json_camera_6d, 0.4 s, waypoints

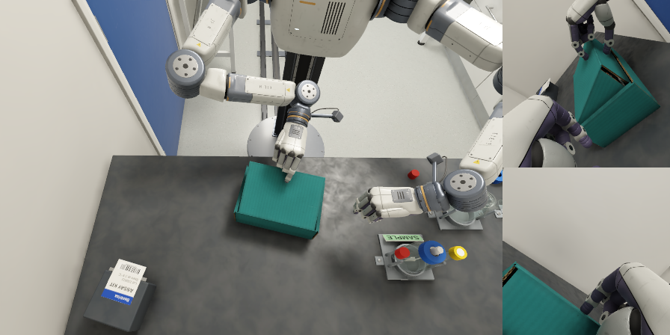R 102 20 765, -21 86 47, -18 44 -88, 20, tips 14 20 124, 15 66 125, 7 43 68, -10 41 60, -21 40 54. L 294 117 723, -28 56 78, 95 28 14, 12, tips 15 -28 124, 15 -66 126, 6 -43 74, -10 -40 66, -21 -39 59. Base. Camera 1638, 1 -46 -89
{"right": {"position": [0.102, 0.020, 0.765], "rotation": [0.962, 0.267, -0.062, -0.178, 0.438, -0.881], "gripper": 0.020, "thumb": [0.014, 0.020, 0.124], "index": [0.015, 0.066, 0.125], "middle": [0.007, 0.043, 0.068], "ring": [-0.010, 0.041, 0.060], "little": [-0.021, 0.040, 0.054]}, "left": {"position": [0.294, 0.117, 0.723], "rotation": [0.140, -0.782, 0.607, 0.951, 0.278, 0.138], "gripper": 0.012, "thumb": [0.015, -0.028, 0.124], "index": [0.015, -0.066, 0.126], "middle": [0.006, -0.043, 0.074], "ring": [-0.010, -0.040, 0.066], "little": [-0.021, -0.039, 0.059]}, "base": [0.000, 0.000, 0.000]}

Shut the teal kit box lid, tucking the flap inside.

{"right": {"position": [0.100, 0.026, 0.768], "rotation": [0.961, 0.272, -0.053, -0.202, 0.557, -0.806], "gripper": 0.025, "thumb": [0.014, 0.016, 0.124], "index": [0.015, 0.071, 0.125], "middle": [0.007, 0.043, 0.069], "ring": [-0.010, 0.041, 0.060], "little": [-0.021, 0.040, 0.055]}, "left": {"position": [0.294, 0.117, 0.724], "rotation": [0.140, -0.782, 0.608, 0.951, 0.278, 0.139], "gripper": 0.012, "thumb": [0.015, -0.028, 0.124], "index": [0.015, -0.065, 0.126], "middle": [0.006, -0.044, 0.074], "ring": [-0.010, -0.040, 0.066], "little": [-0.022, -0.039, 0.059]}, "base": [0.000, 0.000, 0.000]}
